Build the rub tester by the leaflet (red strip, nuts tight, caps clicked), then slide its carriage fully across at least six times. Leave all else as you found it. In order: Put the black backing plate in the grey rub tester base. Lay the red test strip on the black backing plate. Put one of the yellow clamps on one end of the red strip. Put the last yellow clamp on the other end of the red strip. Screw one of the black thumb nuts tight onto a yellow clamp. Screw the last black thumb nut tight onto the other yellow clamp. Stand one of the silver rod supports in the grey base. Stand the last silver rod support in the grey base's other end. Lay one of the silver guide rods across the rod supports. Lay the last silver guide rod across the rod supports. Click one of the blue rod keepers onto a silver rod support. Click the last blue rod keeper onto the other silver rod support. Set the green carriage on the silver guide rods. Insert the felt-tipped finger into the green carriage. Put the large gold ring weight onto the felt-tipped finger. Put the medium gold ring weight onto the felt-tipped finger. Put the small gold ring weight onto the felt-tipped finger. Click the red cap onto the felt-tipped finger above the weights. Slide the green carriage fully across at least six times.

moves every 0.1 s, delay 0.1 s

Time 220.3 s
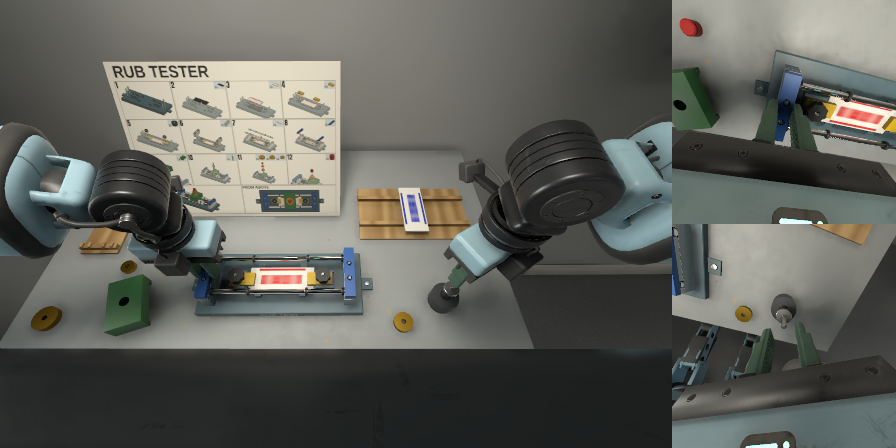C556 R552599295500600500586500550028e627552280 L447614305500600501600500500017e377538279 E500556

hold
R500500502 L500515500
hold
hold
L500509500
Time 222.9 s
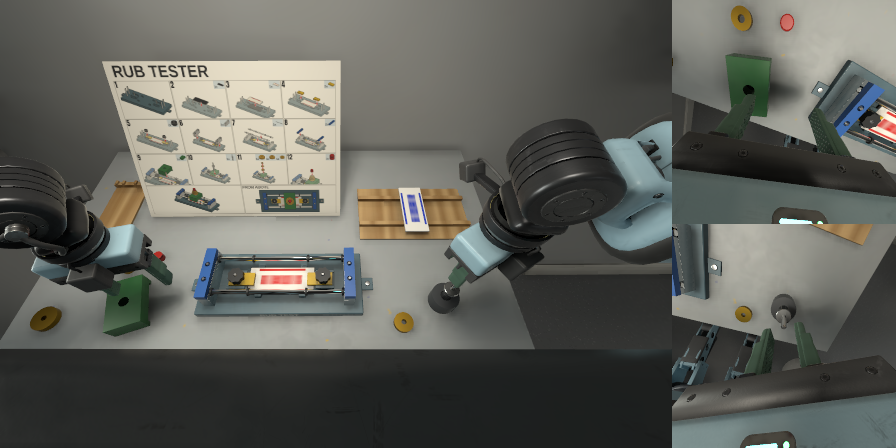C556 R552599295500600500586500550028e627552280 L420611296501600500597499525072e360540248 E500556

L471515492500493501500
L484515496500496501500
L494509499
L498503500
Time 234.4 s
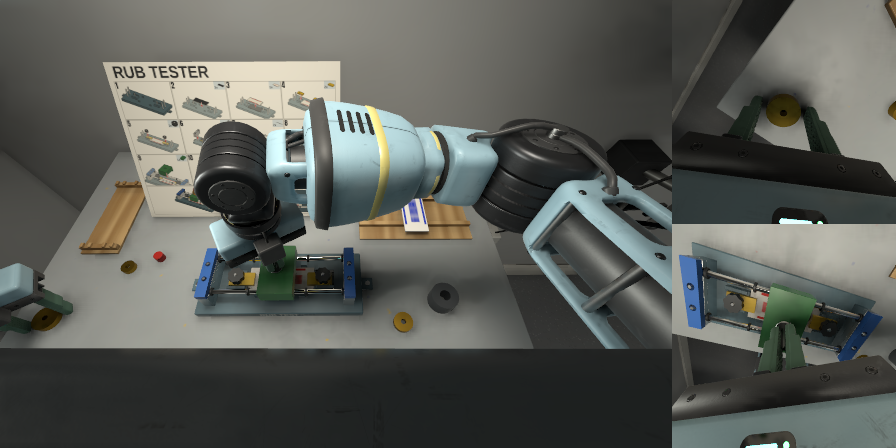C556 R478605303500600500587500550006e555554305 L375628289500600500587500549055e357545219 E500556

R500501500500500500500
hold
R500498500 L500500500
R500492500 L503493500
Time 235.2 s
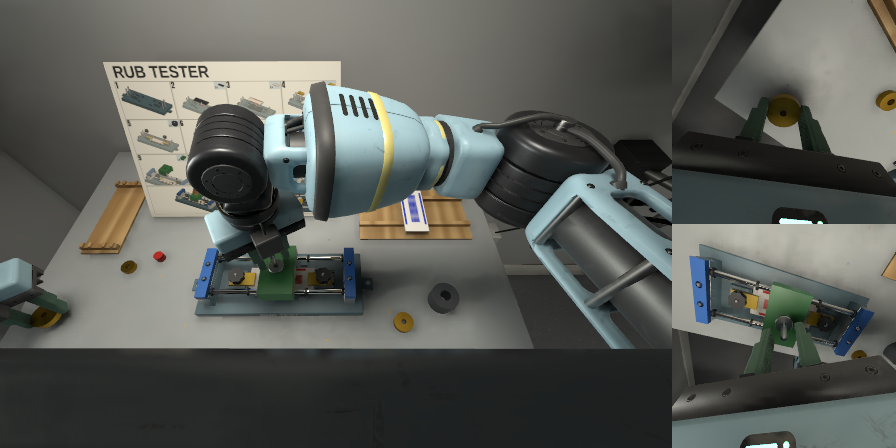C556 R478598303500600500587500550028e555550306 L382622290500600500587500550039e357544221 E500556

R521485491500500500519e519492503 L549484509
R533497487e531498503 L551485510
R541507483 L552484511
R544517483 L552484510
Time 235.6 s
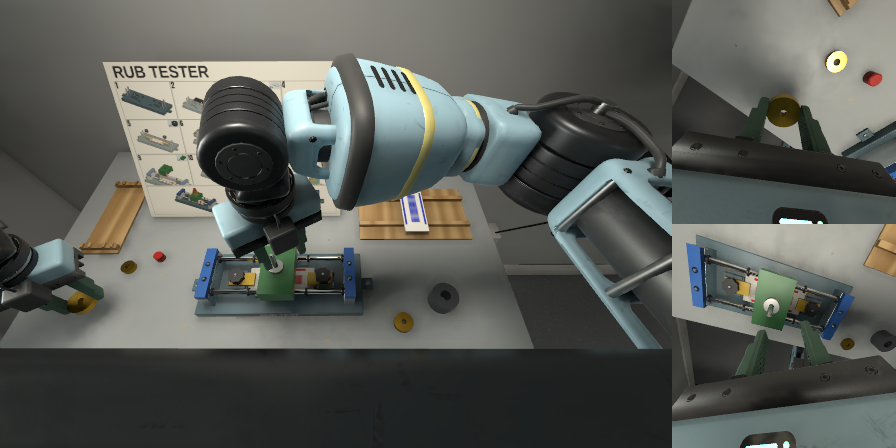C556 R489593298500600500587500550047e567549307 L403615294499600500587501549039e358541236 E500556

R544523485 L552484510500500499500e510486548
R544525487 L551483510e514485549
R543524488 L549481511e517485548
R544522488 L550481510e522485549
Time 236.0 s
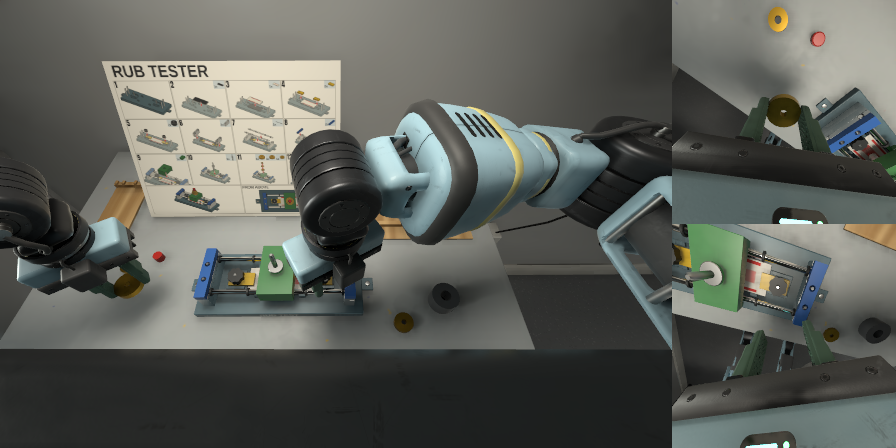C556 R508602292500600500587500550047e586556303 L425607298500600500587500550039e364536257 E500556

R545521488 L549479510e527485548
R544521489 L549479510e530483545
R541522490 L549480510
R530520492 L550480511
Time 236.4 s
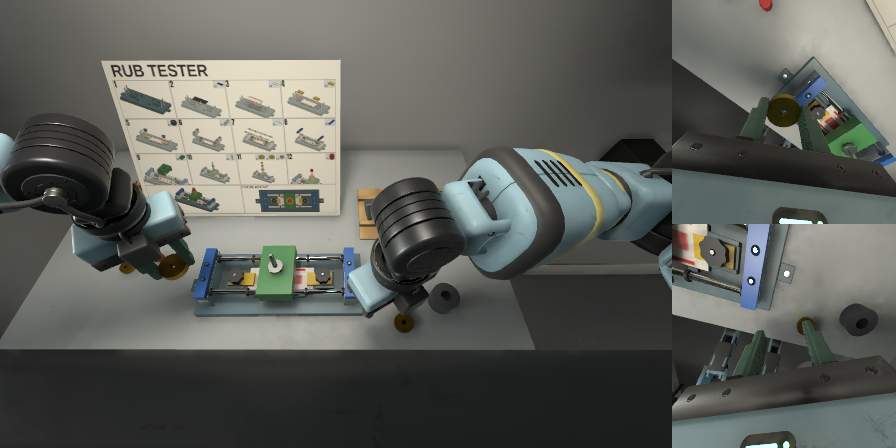C556 R526612287500600500587501550047e605560295 L446599302499600500587500550039e377529277 E500556

R518518495 L550482510
R508509499 L549482510e541484533
L547485510e542486529
R500500500 L537494507e532494521
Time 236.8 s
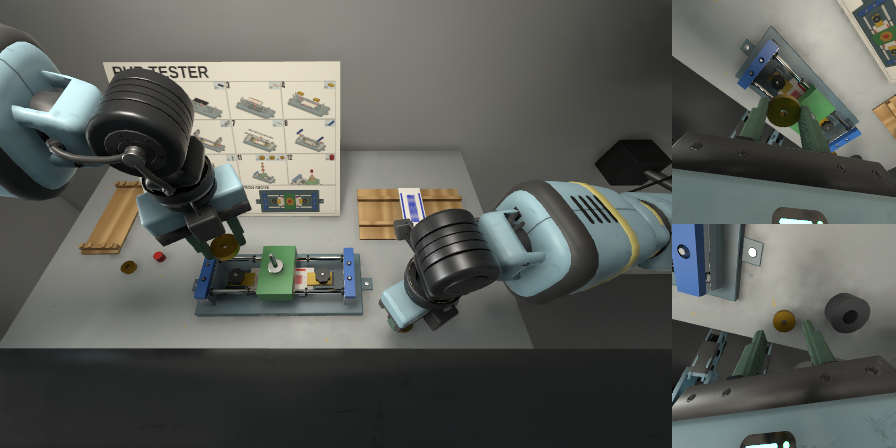C556 R533617285499600499587501550047e610562291 L467591306499600500587501550039e395523292 E500556

L525501505e523500514
L512504503e511502507
Le503501502
hold
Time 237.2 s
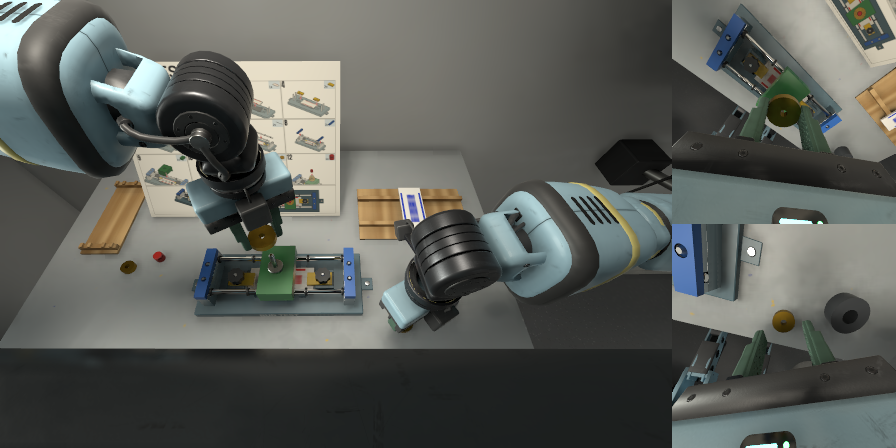C556 R533618285500600499587501550047e610562291 L476591308500600500587501549039e401523296 E500556

hold
hold
hold
R500506500 L503501493
R500513500501499500500 L506504488501500500500
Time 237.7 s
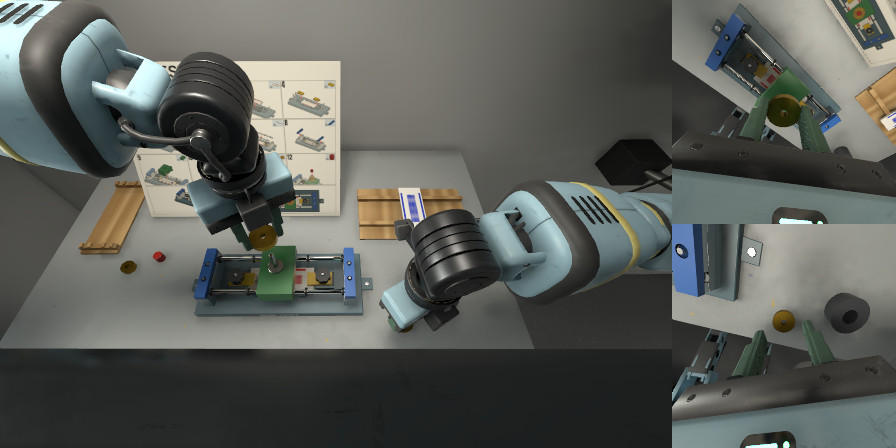C556 R533618285500600500587501550047e610563291 L476591308500600500587500550039e401523296 E500556

R500519500 L506507489
R500521500500499500500 L504509492
R500517500 L502509497
R500510500 L501508499500500499500
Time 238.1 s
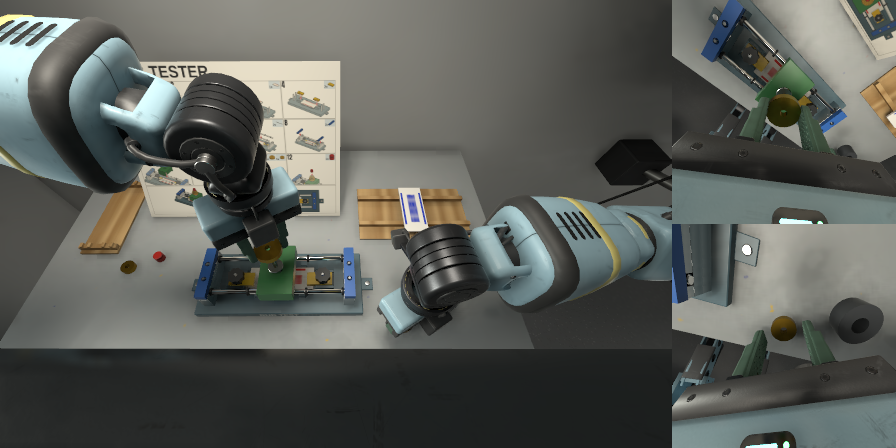C556 R533625285500600500586500551047e610566290 L478594304500600501587500550039e402524297 E500556

R500505500 L500510500
L500513500
L500517500e504507503
Re500497502 L500518501e504506503
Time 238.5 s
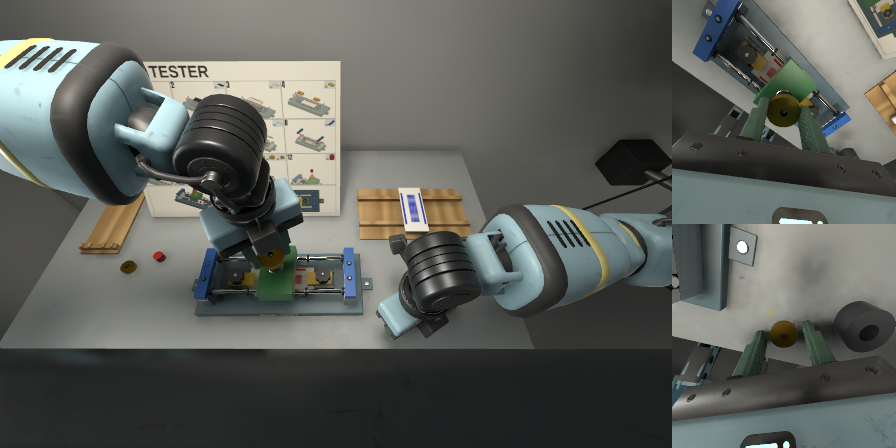C556 R533627285500600500586500551047e610568289 L479599304500600501587499550039e403527298 E500556

L500515500
L500510500
L500506500
hold
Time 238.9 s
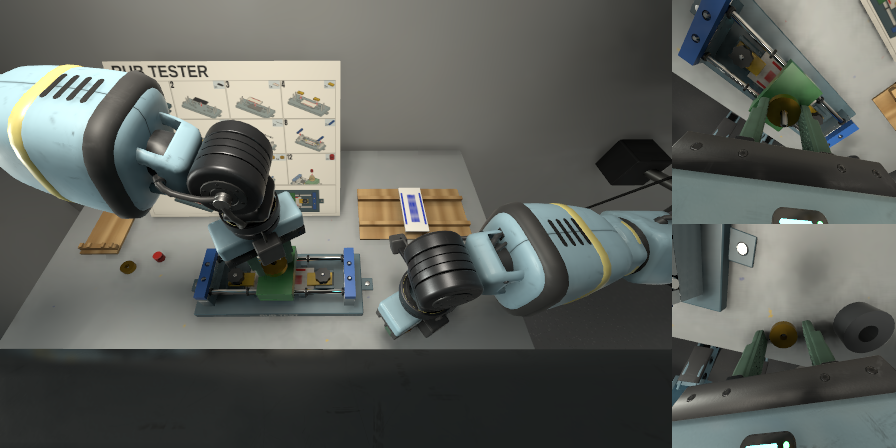C556 R533627285500600500586500551047e610567290 L479605303500600501587499550039e404529298 E500556

hold
hold
R500500499500499500479 L500500500500500500516
hold
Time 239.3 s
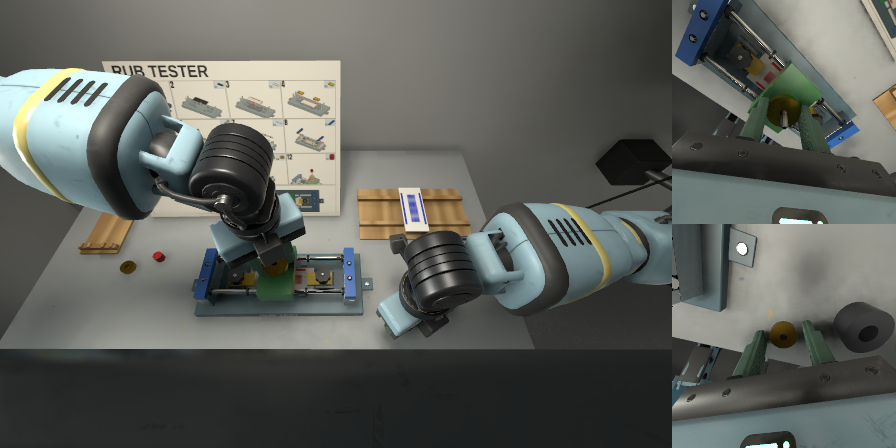C556 R533627285500600500586500551046e610567290 L479605304501600501587499550039e404530298 E500556

R500500500500500500500
hold
hold
R500500500500500500493
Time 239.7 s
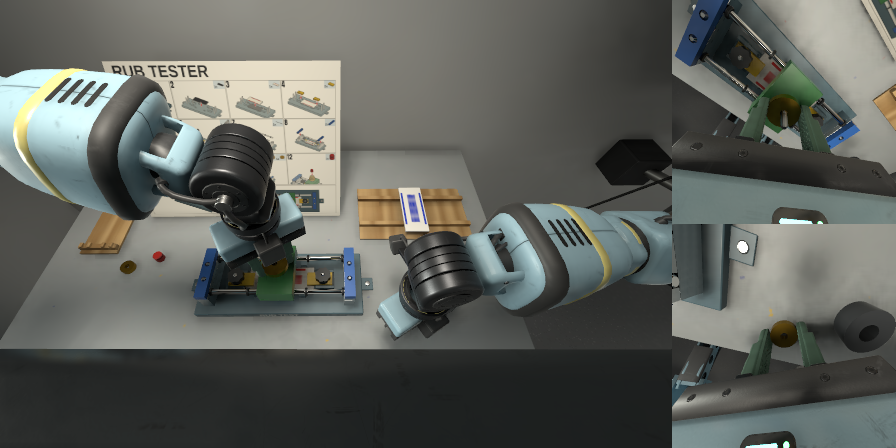C556 R533627285500600500586500551033e610567290 L479605304501600501587499550045e404530298 E500556

R500500500500500500504
hold
R499496500 L500495500
R497487501 L499487501
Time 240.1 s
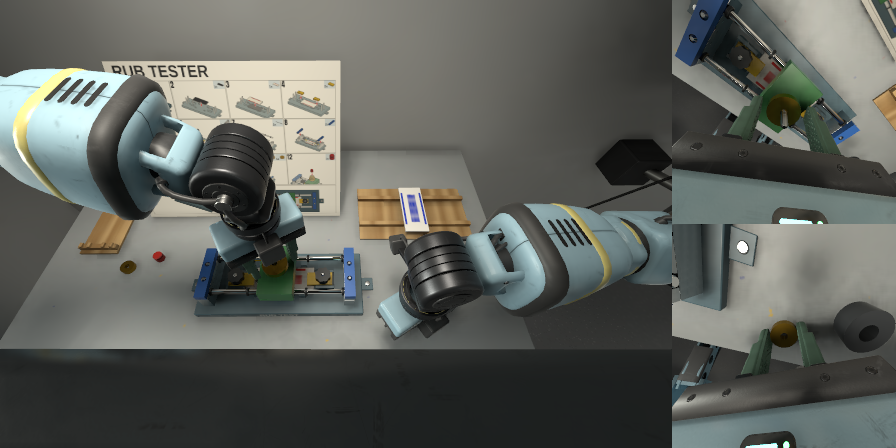C556 R533627285500600500586500551033e610566290 L479604304501600501587499550055e404529298 E500556

R490477503 L491483507500498500500
R481470506 L479486517500495500500
R471467509 L467494524500493500484
R464466512500501500500 L457501526500492500500
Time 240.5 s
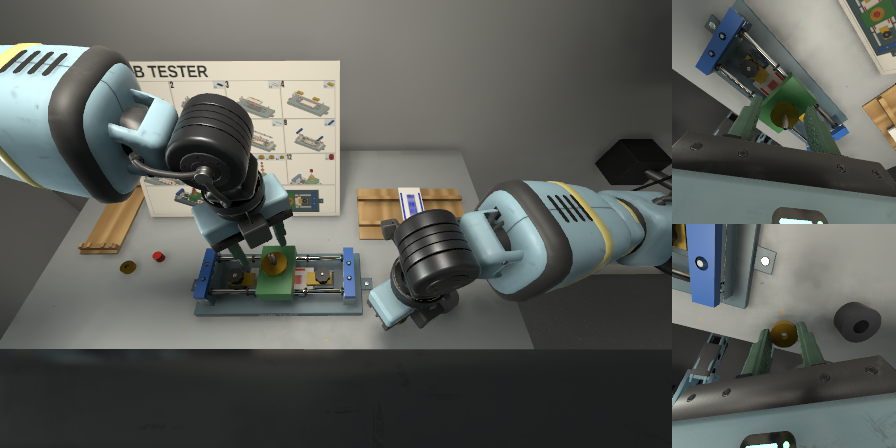C556 R526615288500600500586500552033e602562296 L471599310501600501584499555053e396527294 E500556

R460468514 L451507521500491500500e466504476
R458470515 L448510513500490501500e466504473
R457473516 L448512504500489501500
R456476517 L448514497500489500500
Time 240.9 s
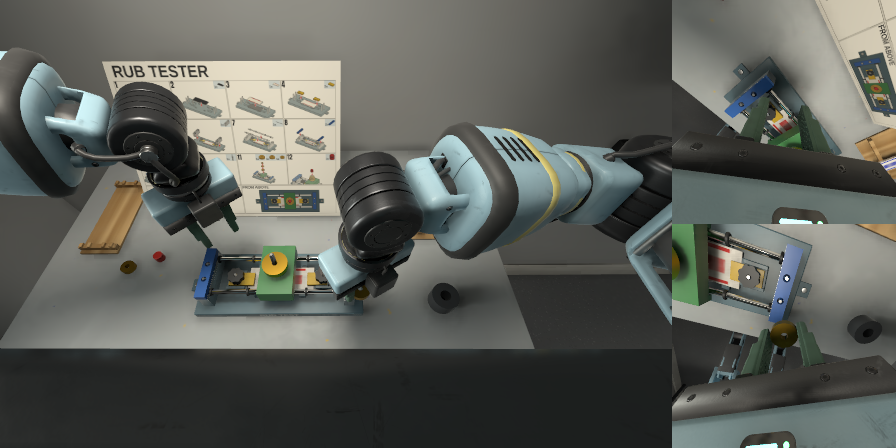C556 R510604293500600500586500551033e589557302 L452602316500600501576499565039e385529286 E500556

R456479517 L447515492500489500500
R455478518e456483507 L447513491500489500500
R456480517500501500500e457482504 L448512492499490500500
R455481517 L447512495499490500500
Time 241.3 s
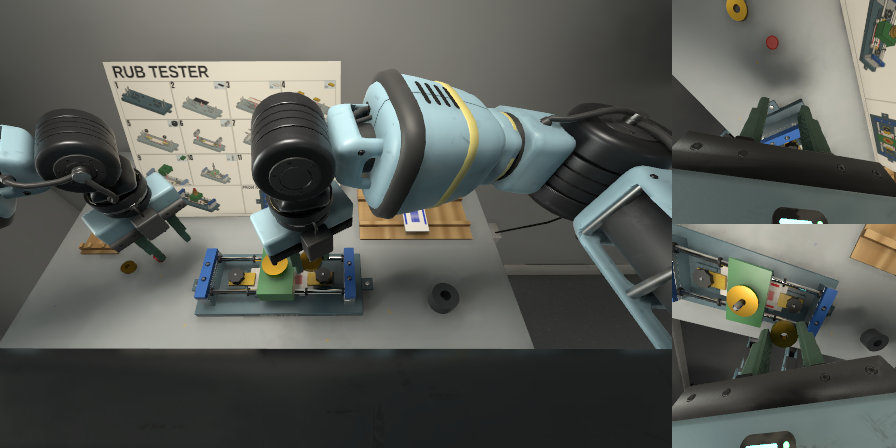C556 R489593302500600499586500550033e565549307 L427609313501600500563499577039e368535265 E500556

R462488514 L447512498500490501500
R473498511 L447514500500491501500
R485504506 L456515502500493501500
R494503503 L470516503500494500500e497502491
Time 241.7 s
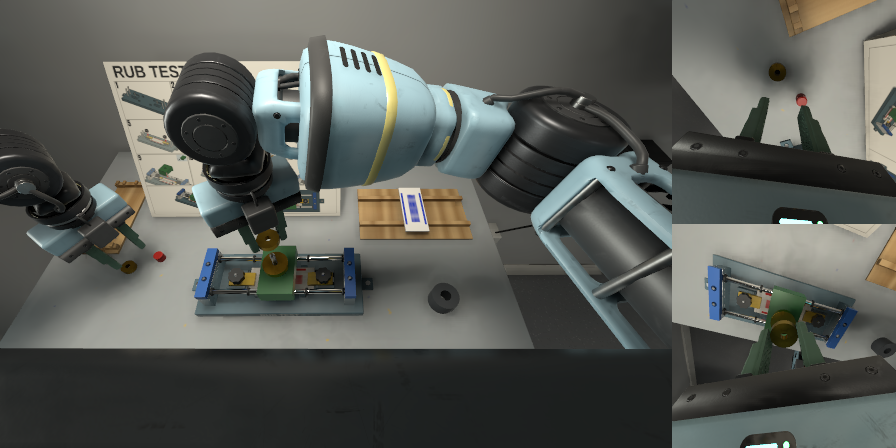C556 R477591306500600500587500550033e553547306 L405615313500600500553500585039e362539252 E500556

L485513502
hold
hold
L500500500
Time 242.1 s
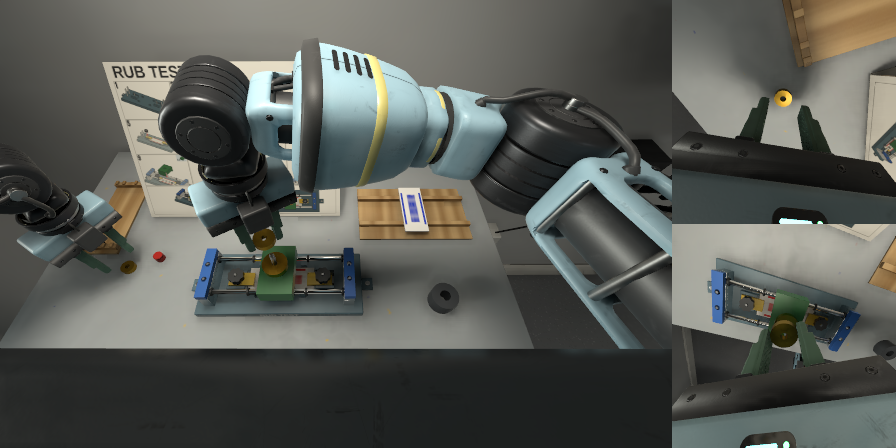C556 R476591307500600500587500550033e553547306 L401618314500600500550500587039e361539251 E500556

hold
R502501497 L500503500
R505503491501500501500 L500509500
R506507489501500502500 L500516500
R505510492 L499520500
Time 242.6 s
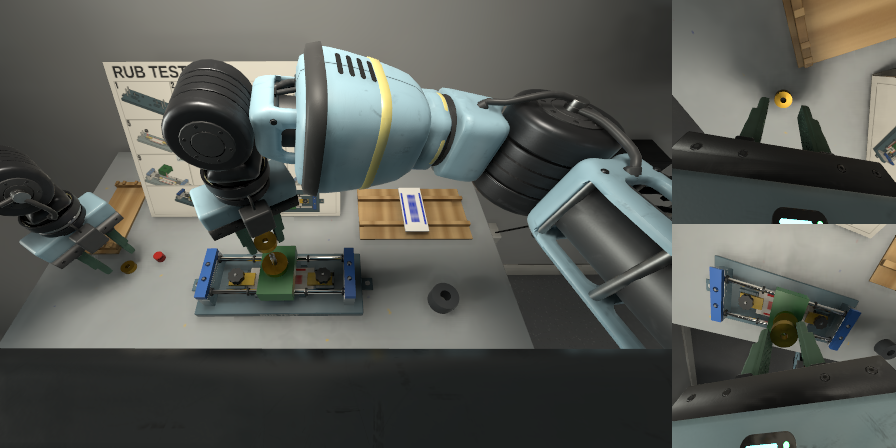C556 R477592305499600500587500550033e554547306 L401620314500600500550500586039e362540252 E500556

R502510496 L499519500
R500509499 L500514500
R500511500 L500508500
R500515500
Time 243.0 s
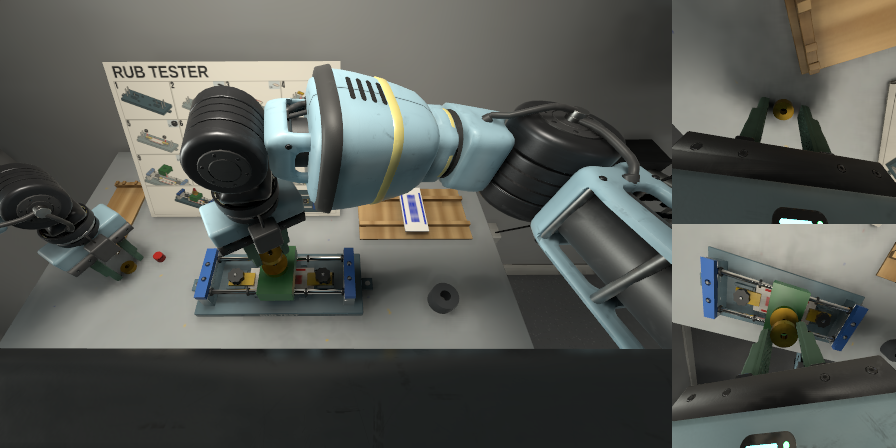C556 R478597303498600501587501550033e556551306 L401628314500600500550500586039e362541254 E500556

R500516500
R499515500
R500510500
R500504500
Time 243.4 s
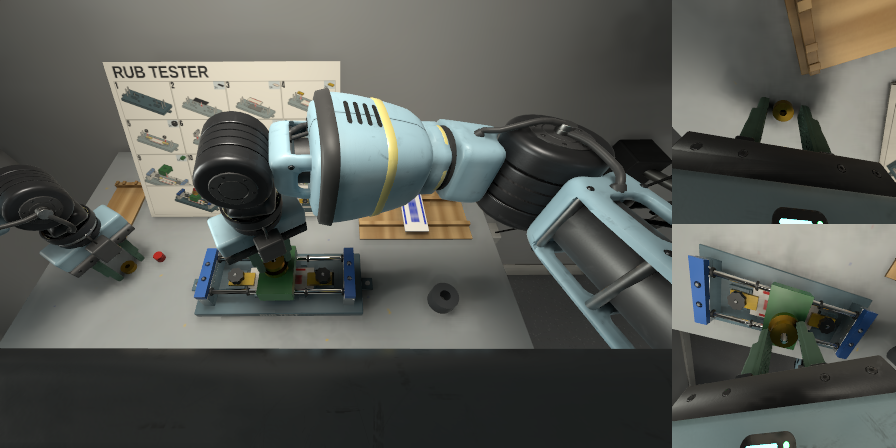C556 R478603303498600501587501550033e556554306 L401628314500600500550500586039e362541254 E500556

hold
hold
R500501500500500500514 L500502500500500501479
hold
